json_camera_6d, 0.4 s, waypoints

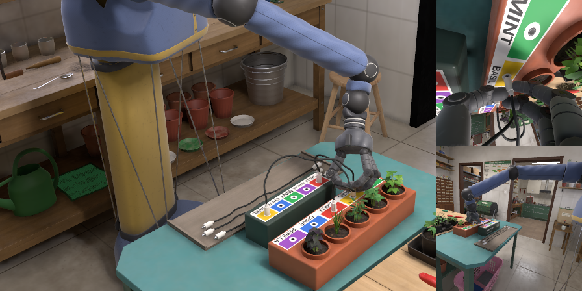R 377 128 1809, -8 97 -21, 84 -4 -54, 0, tips 0 -13 158, 15 14 159, -15 -2 155. Base. Camera 1878, -7 -88 -47
{"arm": {"position": [0.377, 0.128, 1.809], "rotation": [0.533, 0.222, 0.816, 0.842, -0.044, -0.538], "gripper": 0.000, "thumb": [0.000, -0.013, 0.158], "index": [0.015, 0.014, 0.159], "middle": [-0.015, -0.002, 0.155]}, "base": [0.000, 0.000, 0.000]}

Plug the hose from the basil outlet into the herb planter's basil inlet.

{"arm": {"position": [0.376, 0.135, 1.815], "rotation": [0.530, 0.223, 0.818, 0.844, -0.042, -0.535], "gripper": 0.000, "thumb": [0.000, 0.007, 0.144], "index": [0.015, -0.008, 0.148], "middle": [-0.015, -0.009, 0.149]}, "base": [0.000, 0.000, 0.000]}
